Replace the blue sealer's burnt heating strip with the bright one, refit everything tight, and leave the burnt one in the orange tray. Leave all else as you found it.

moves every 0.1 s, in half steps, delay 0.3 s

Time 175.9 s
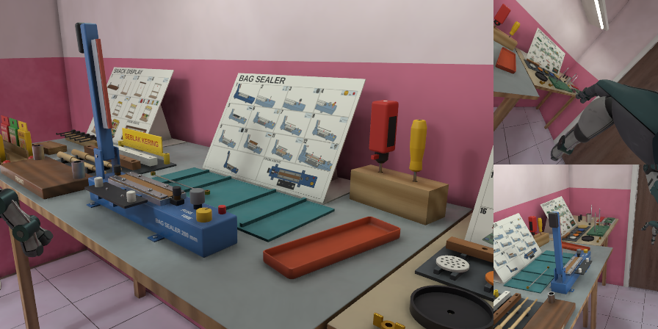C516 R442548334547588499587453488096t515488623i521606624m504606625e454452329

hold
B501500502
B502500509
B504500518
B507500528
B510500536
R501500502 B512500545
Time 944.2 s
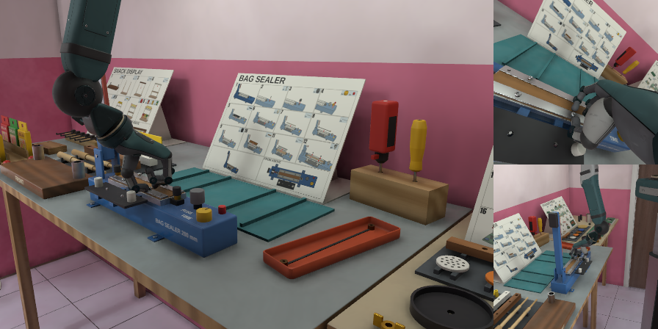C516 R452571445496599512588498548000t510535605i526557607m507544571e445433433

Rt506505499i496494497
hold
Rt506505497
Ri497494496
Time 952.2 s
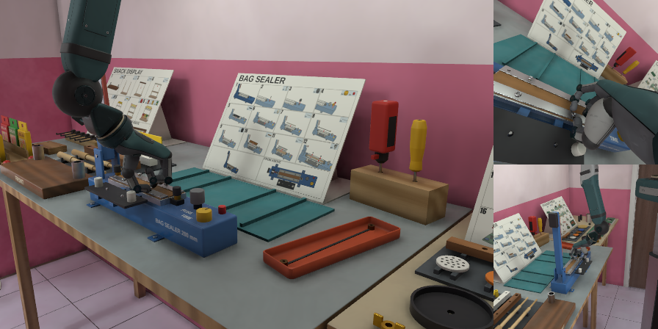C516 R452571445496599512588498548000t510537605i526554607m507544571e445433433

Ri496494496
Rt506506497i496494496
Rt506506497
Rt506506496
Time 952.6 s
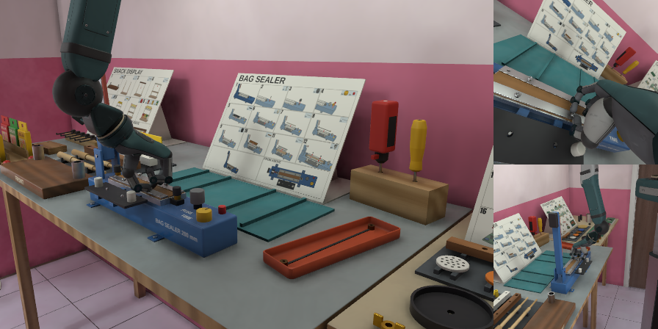C516 R452570445496599512588498548000t512537606i525553608m507544571e445433433

Rt506507496i498493496
hold
Rt502500499i498500499
Rt501499499i499502499
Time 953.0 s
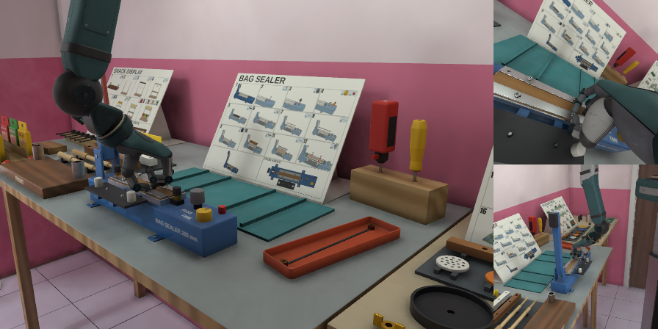C516 R452570446496599512588498548000t515536606i522554608m507544571e445433433

Rt501498499i499504499
Rt499498500i500504500
Rt496499500i504502500
Rt492500500i507499500
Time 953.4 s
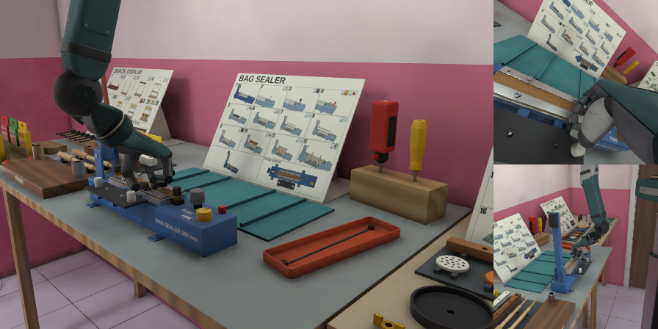C516 R452570446496599512588498548000t518536606i519555608m507544571e445433433

Rt491501500i508497500
Rt494502500i504496500
Rt499504500i500494499
Rt504507498i496492497
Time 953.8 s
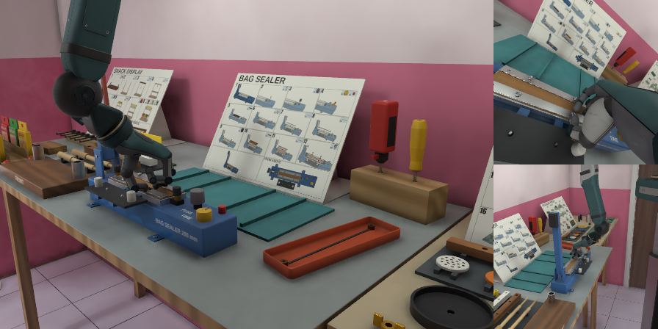C516 R452571445496599512588498548001t513534605i524558608m507544571e445433433

Rt506509498i495491497
Rt506505498i496494497
hold
Rt506505497
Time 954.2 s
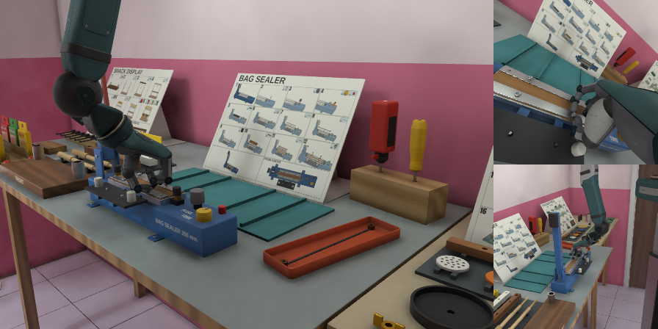C516 R452571446496599512588498548000t510538605i525553607m507544571e445433433

hold
Rt505506496i497494496
Rt506507496
hold
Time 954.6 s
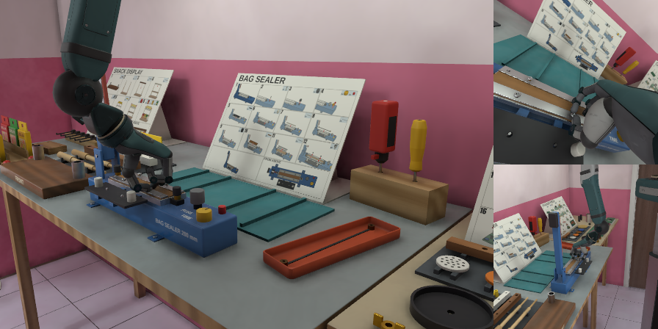C516 R453570446496599512588498548000t513537606i523553608m507544571e445433433

Rt505507496
hold
Rt502499499i499501499
Rt502498499i499504499
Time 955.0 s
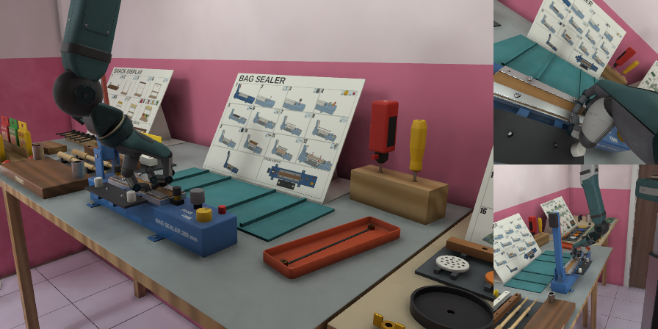C516 R452570446496599512588498548000t517536606i520554609m507544571e445433433

Rt501497499i499504499
Rt497498500i502503500
Rt493500500i506500500
Rt491501500i508498500
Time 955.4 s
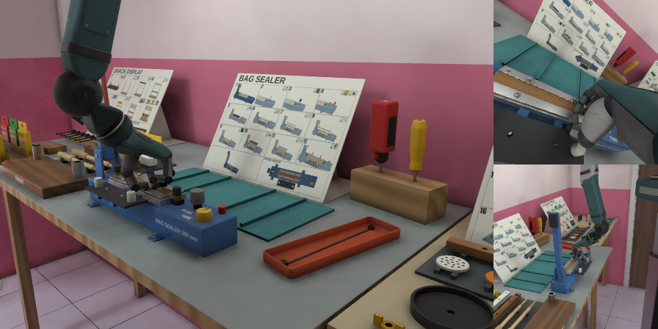C516 R452570446496599512588498548000t519535605i519556608m507544571e445433433

Rt493502501i506496500
Rt497503500i502495499
Rt502506499i497493498
Rt505509498i495492497
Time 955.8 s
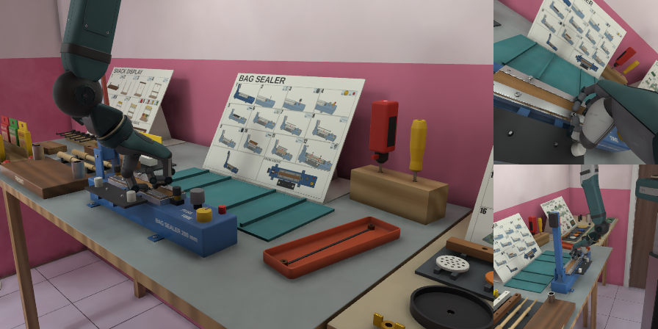C516 R452571445496599512588498548001t513534605i524557608m507544571e445433433

Rt506506498
hold
Rt506505497
Ri497494496
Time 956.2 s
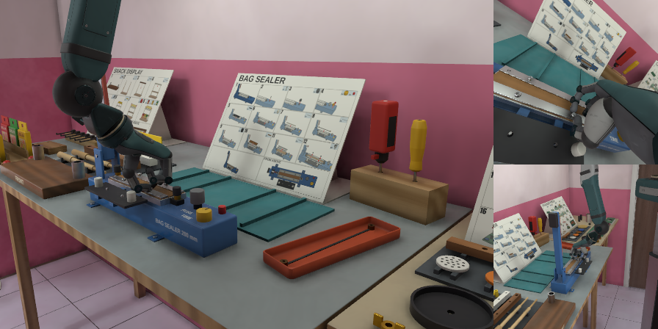C516 R452570446496599512588498548000t511538606i525553608m507544571e445433433

Rt506506497i496494496
Rt506506496
Rt506507496
hold
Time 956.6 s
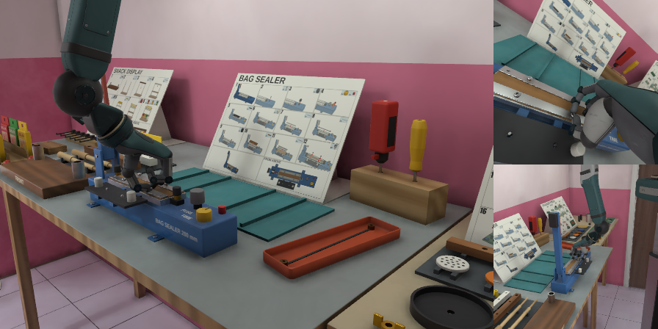C516 R452570445496599512588498548000t513537606i524553608m507544571e445433433

Rt504507496
Rt502500499i499500499
Rt502499499i498503500
Rt502498499i499505500
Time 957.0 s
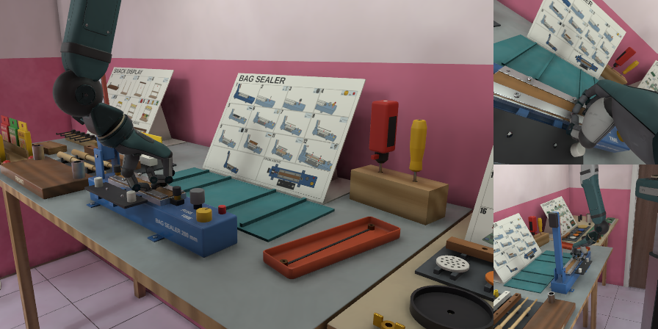C516 R453570446496599512588498548000t517536606i520554608m507544571e445433433

Rt499498500i501504500
Rt495499500i505501500
Rt491500500i507498500
Rt491501500i507497500
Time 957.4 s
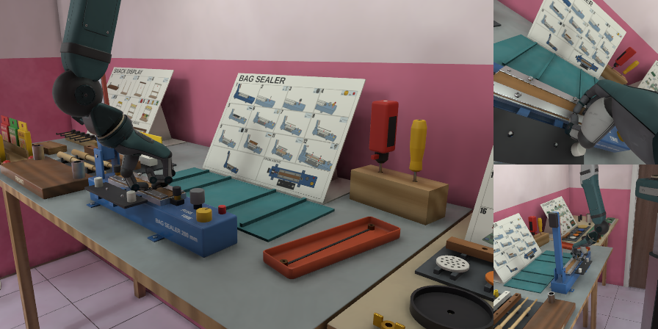C516 R452571446496599512588498548000t519535605i518557608m507544571e445433433

Rt495502500i503496500
Rt501505499i499494498
Rt505508498i496492497
Rt506508498i495492497
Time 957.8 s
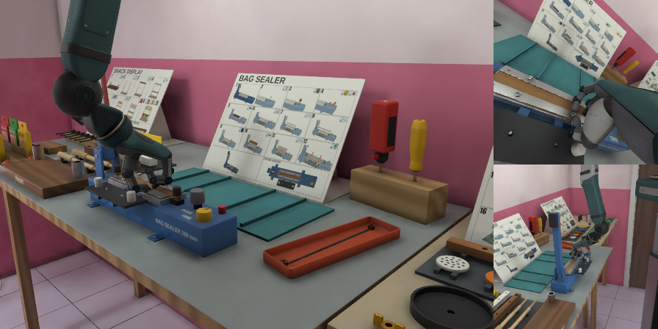C516 R452571445496599512588498548001t511535605i525557608m507544571e445433433

Rt505505499i496494497
Rt506505498
Ri498494496
Rt506506497
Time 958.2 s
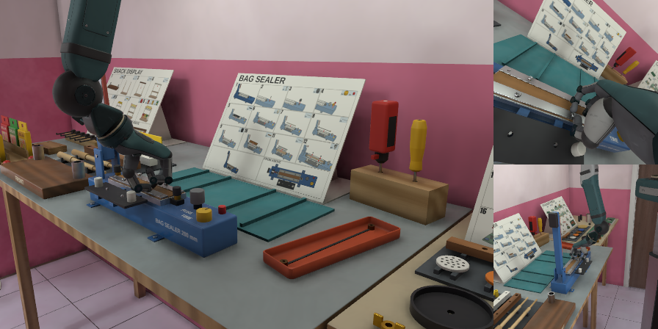C516 R452570446496599512588498548000t511538605i525553608m507544571e445433433

hold
Rt506506496i498493496
hold
Rt506507496
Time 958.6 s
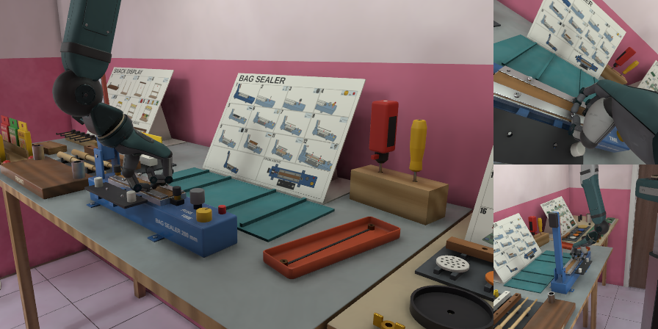C516 R452570445496599512588498548000t514537606i522554609m507544571e445433433

Ri500493496
Rt502499499i499502499
Rt502498499i499505499
Rt500497499
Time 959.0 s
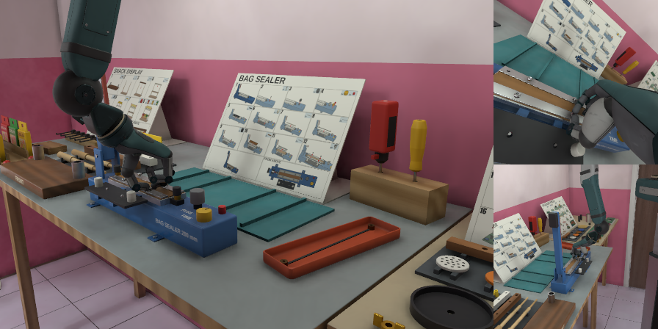C516 R452570446496599512588498548000t517536606i520554608m507544571e445433433

Rt497498500i503503500
Rt492500500i506499500
Rt491502500i508497500
Ri505496500
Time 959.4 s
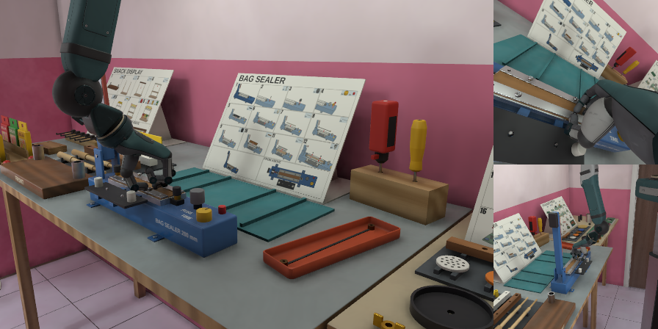C516 R452571446496599512588498548001t519534605i519558607m507544571e445433433

Rt498504500i501495500
Rt504507499i497492498
Rt506509498i495491497
Rt506505498i496494497
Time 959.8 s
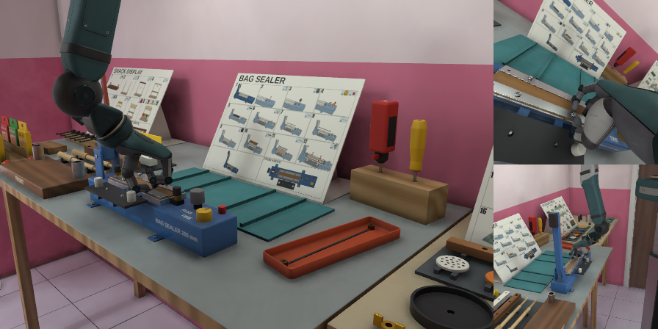C516 R452571445496599512588498548000t510535605i526556607m507544571e445433433

hold
Rt506505497
Rt506506497i497494496
Rt506506497
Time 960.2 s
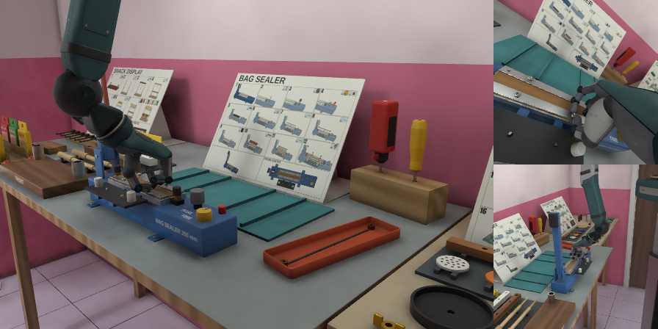C516 R452570445496599512588498548000t511538606i524553608m507544571e445433433

Rt506507496
Rt506507496
Ri499493496
hold
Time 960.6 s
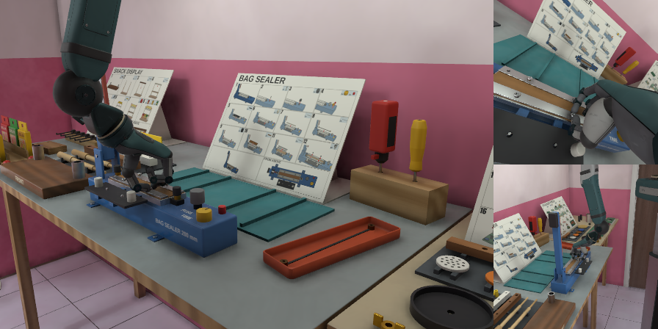C516 R453570446496599512588498548000t514536607i522554608m507544571e445433433

Rt502499499i498501499
Rt502498499i499504499
Rt501497499
Rt498498500i502503500
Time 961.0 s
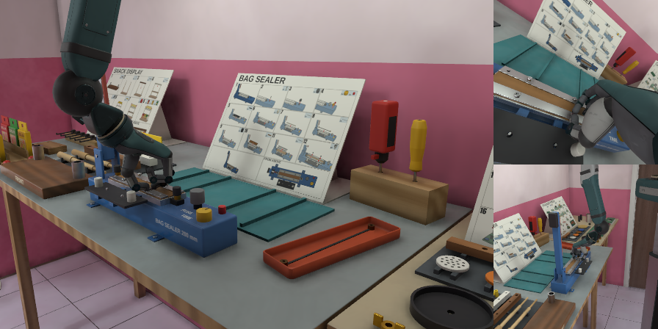C516 R452570446496599512588498548000t517536606i519554608m507544571e445433433

Rt494499500i505501500
Rt491501500i508498500
Rt492502500i507497500
Rt496503500i503496500
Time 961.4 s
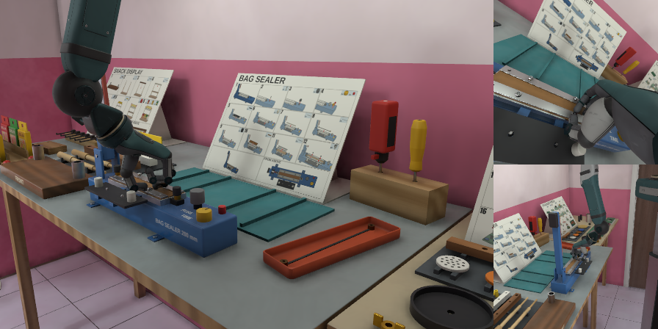C516 R452571446496599512588498548002t518534605i519558607m507544571e445433433

Rt502506499i498493498
Rt505508498i495491497
Rt506506498i495493497
hold
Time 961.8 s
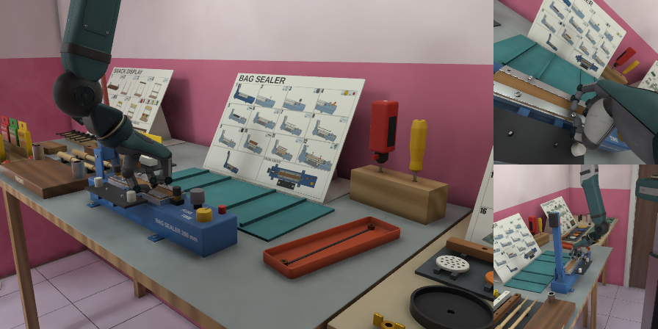C516 R452571445496599512588498548000t509535605i527556608m507544571e445433433

Rt506505498
hold
Rt506506496i498494496
hold
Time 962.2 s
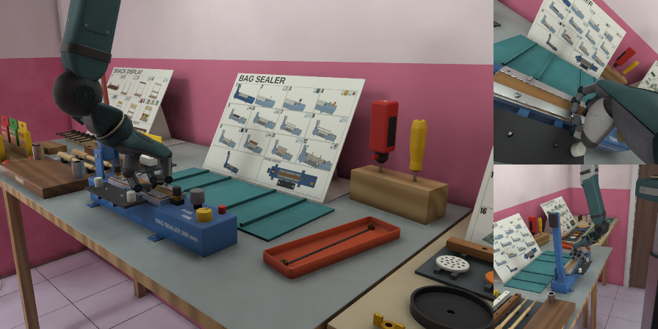C516 R452570446496599512588498548000t512537606i523553608m507544571e445433433

Rt505507496i497494496
Rt505507496
hold
Rt502507496
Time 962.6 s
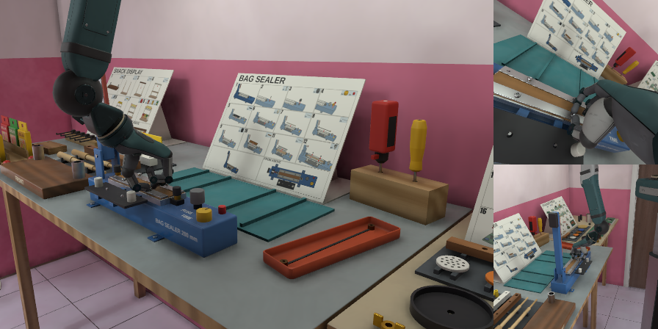C516 R452570446496599512588498548000t515536606i522554608m507544571e445433433

Rt502503498i501497498
Rt501500498i500502499
Rt501498499i499505500
hold
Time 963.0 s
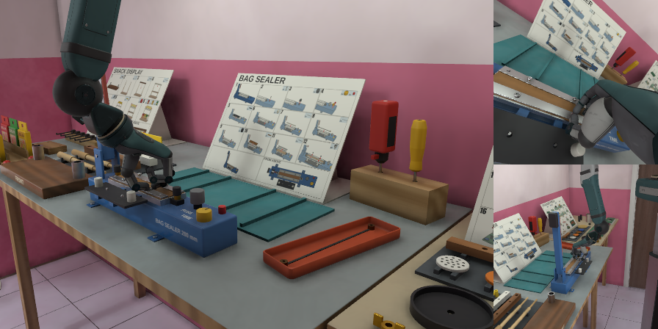C516 R452570446496599512588498548000t518536606i519554608m507544571e445433433

Ri500503500
hold
Rt499499500i501500500
Rt500500501i499500500
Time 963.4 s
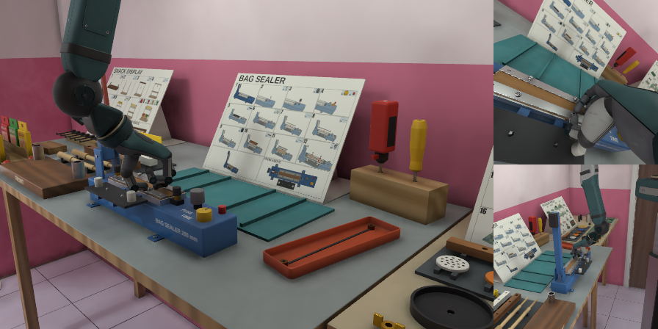C516 R452571445496599512588498548002t519534605i519559607m507544571e445433433

Rt499499501i499501501m500500502
Ri499502500m499500504
Rt499502501i500498501
Rt500504501i501495500
hold
Rt500504500i501494500
Rt500498499i500499499
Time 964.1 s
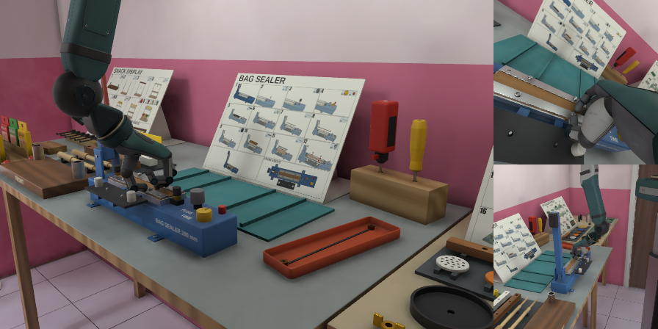C516 R452571445496599512588498548003t518533606i518560608m506543574e445433433

Rt500500498i500498498m500500499
Rt500502497i500497497m500500497
hold
Rt500503499m500500497
Ri501497499m500500497
Ri501496498m500500497
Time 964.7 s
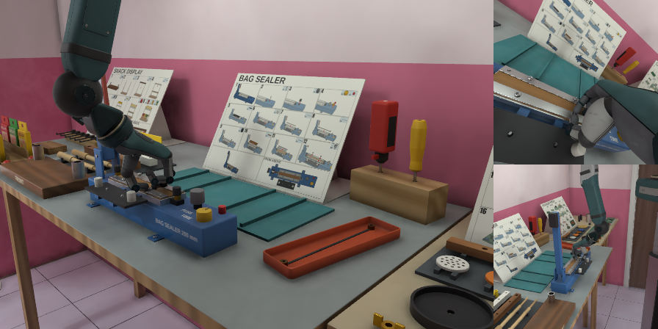C516 R452571446496599512588498548000t518536605i519555607m506543573e445433433

Rt501504499i501495498m500500497
Rm500500497
Rt501505498i501494497m500500497
Rm500500497
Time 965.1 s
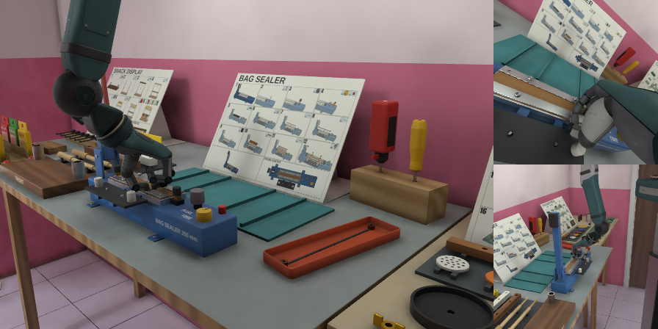C516 R452571445496599512588498548000t517536605i519555607m506544569e445433433

Rm500500497
hold
hold
Rm500501499
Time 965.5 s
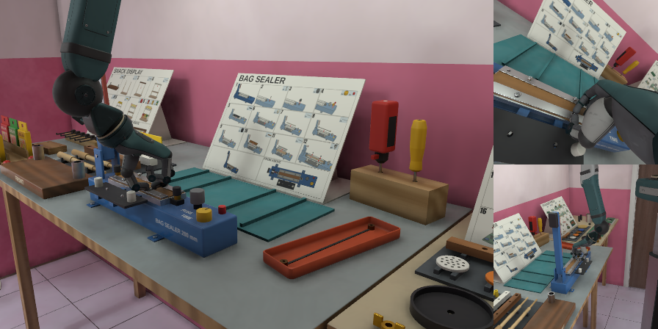C516 R452570445496599512588498548000t518536606i519555608m506544564e445433433

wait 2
Ri501496498m500500501
Rt500499499i500503499m500499502
Rt500497500i501505500m500499503
Rt497498500i502504500m500499503
Rt494499501i506501501m500500503
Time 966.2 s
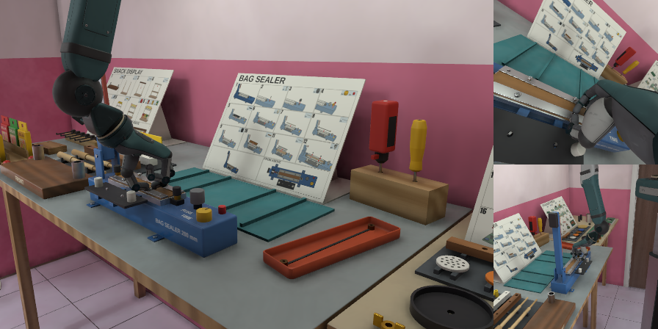C516 R452570445496599512588498548000t518536606i519555608m506544564e445433433

Rt492501500i507498500
Rt493501500i506497500m500500502
Rt497503500i501496500
Rt502506499i497493498
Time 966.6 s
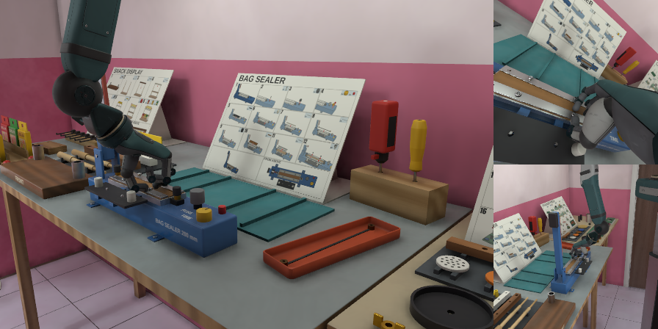C516 R452571445496599512588498548001t514534606i523558608m506543567e445433433

Rt506509498i495491497m500500501
Rt507506498
hold
Rm500500501
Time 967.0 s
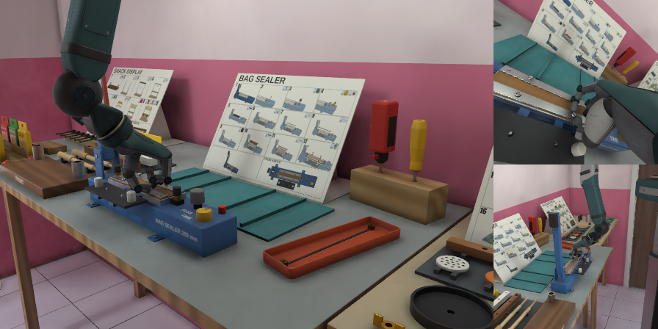C516 R452571446496599512588498548000t510538606i525553607m506543569e445433433

Rt506505497i496495496
Rt507506496
Rt507506496
Rt506507496i497494497
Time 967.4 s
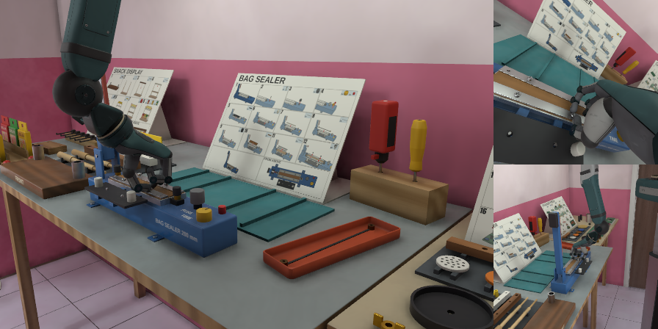C516 R452570445496599512588498548000t512538606i525553608m506543570e445433433

Rt506507496
hold
Rt503500499i499500500
Rt503498499i500503500
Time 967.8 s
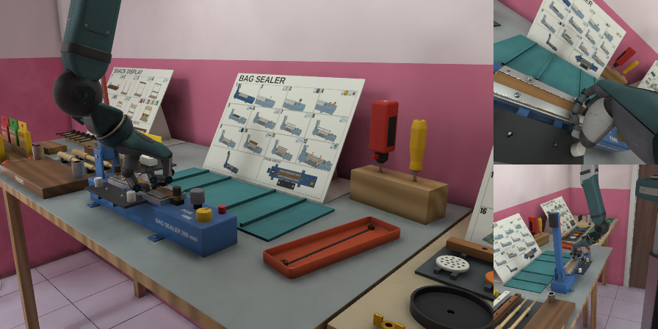C516 R452570445496599512588498548000t516536606i520555608m506543570e445433433

Rt502497499i499505500
Rt499498499i500505500
Rt494499500i504502500
Rt491501500i508499500
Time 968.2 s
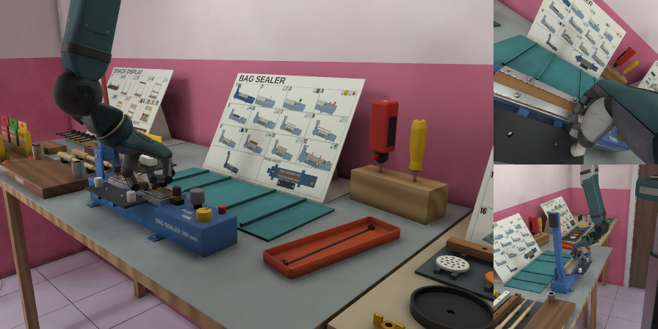C516 R452570446496599512588498548000t519535606i519556608m506543570e445433433

Rt490502501i508496500
Rt494503500
Rt500505499i500494499
Rt505508498i496492497
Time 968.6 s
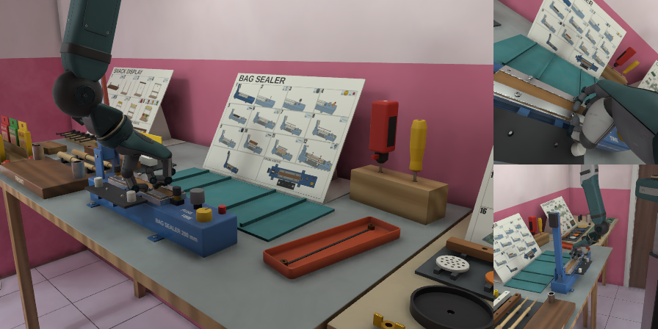C516 R452571445496599512588498548001t513534605i524558608m506543570e445433433

Rt506508498i495491497
Rt506505499i496494498
Rt506505498
Rt507505497i496495496
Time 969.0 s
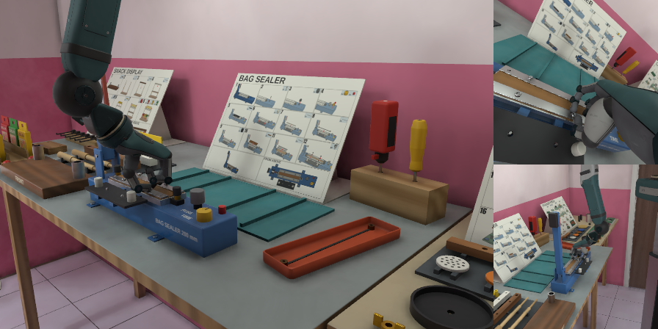C516 R452570445496599512588498548000t511539606i526553608m506543570e445433433

hold
Rt507506496
Ri497494496
Rt506507496
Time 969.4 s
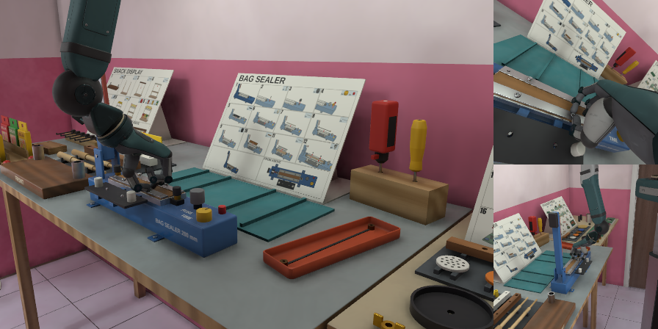C516 R452570446496599512588498548000t513537607i523554609m506543570e445433433

hold
hold
Rt502499499i500502499
Rt502498499i500505500
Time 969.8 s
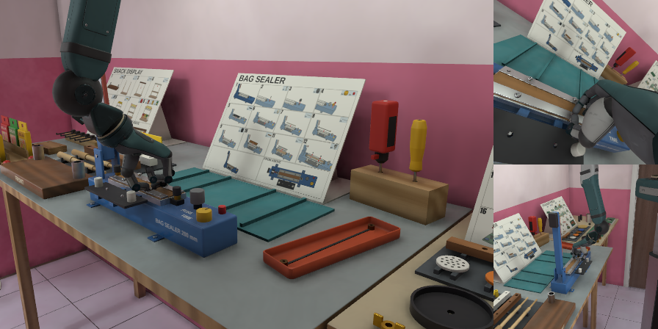C516 R452570446496599512588498548000t517536606i519555608m506543570e445433433

Rt501497499
Rt497498500i503503500
Rt492499500i506500500
Rt489501500i508497499
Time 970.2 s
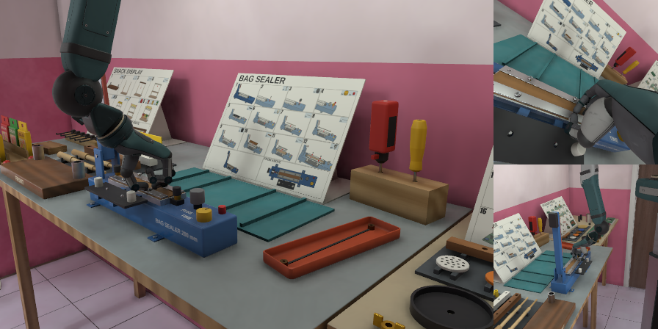C516 R452571446496599512588498548001t520535605i519558608m506543570e445433433

Rt492502500i506496500
Rt498504500i502495500
Rt503507499i497493498
Rt506509498i495491497
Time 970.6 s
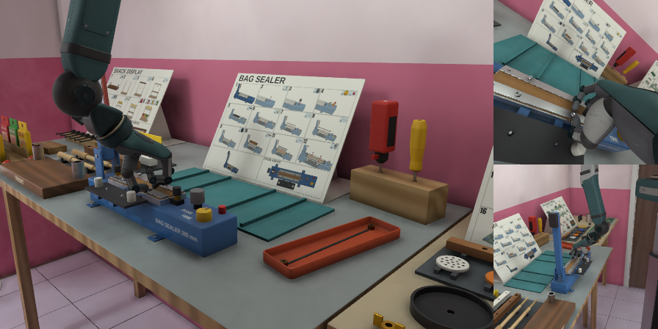C516 R452571445496599512588498548001t511535605i526557607m506543570e445433433

Rt506506498i496494497
hold
Rt506505497i496495496
Rt506505497
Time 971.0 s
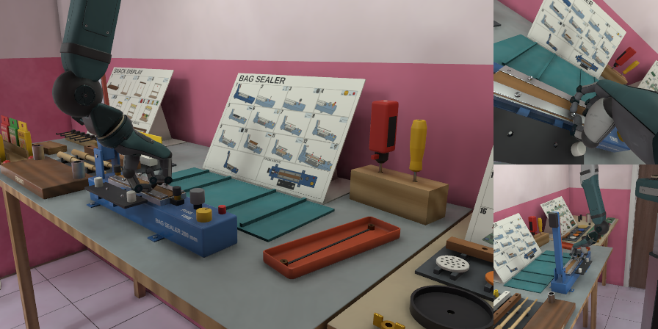C516 R452570445496599512588498548000t511538606i526552608m506543570e445433433

Rt507506496
Ri497494496
Rt506507496
Rt506507496
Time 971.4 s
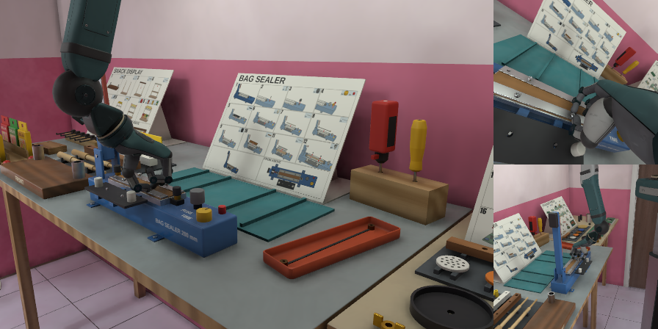C516 R452570445496599512588498548000t513537606i523554608m506543570e445433433

hold
Rt503499499i498501499
Rt502498499i498504500
Rt502497499i499505500
